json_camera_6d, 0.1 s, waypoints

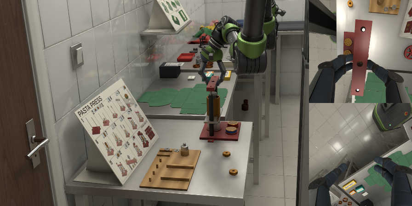R 577 -339 2172, 6 95 32, -72 26 -65, 64, tips 0 -41 145, 12 40 147, -12 40 147. L 245 -89 1828, 6 98 21, -96 0 27, 25, tips 0 20 144, 12 -22 146, -12 -22 146. Base. Camera 1522, -7 -95 -32
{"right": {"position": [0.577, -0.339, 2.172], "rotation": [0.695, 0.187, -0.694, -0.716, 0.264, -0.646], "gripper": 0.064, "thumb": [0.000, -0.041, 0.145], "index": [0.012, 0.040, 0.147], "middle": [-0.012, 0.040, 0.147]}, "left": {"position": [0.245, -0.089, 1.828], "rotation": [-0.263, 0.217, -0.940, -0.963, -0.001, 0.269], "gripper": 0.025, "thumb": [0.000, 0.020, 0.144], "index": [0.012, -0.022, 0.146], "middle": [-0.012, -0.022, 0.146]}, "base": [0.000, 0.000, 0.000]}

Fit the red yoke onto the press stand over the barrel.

{"right": {"position": [0.577, -0.338, 2.171], "rotation": [0.697, 0.184, -0.693, -0.715, 0.262, -0.649], "gripper": 0.064, "thumb": [0.000, -0.041, 0.146], "index": [0.012, 0.040, 0.147], "middle": [-0.012, 0.040, 0.147]}, "left": {"position": [0.246, -0.074, 1.833], "rotation": [-0.262, 0.218, -0.940, -0.964, -0.003, 0.268], "gripper": 0.012, "thumb": [0.000, -0.011, 0.128], "index": [0.012, 0.008, 0.133], "middle": [-0.012, 0.008, 0.133]}, "base": [0.000, 0.000, 0.000]}
